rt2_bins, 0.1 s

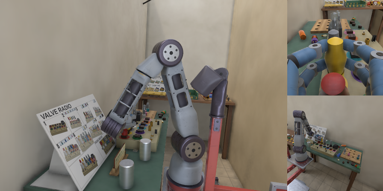R 638 -123 117, 0 -99 -16, -100 0 0, 15, tips 19 -15 145, 18 17 146, -18 22 146, -18 -20 146. Base. Camera 403 829 426, 15 -97 -18, -99 -16 4

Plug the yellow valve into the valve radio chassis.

0 129 127 128 128 128 128 254 128 128 128 128 128 128 128 128 128 128 128 128 128 128 128
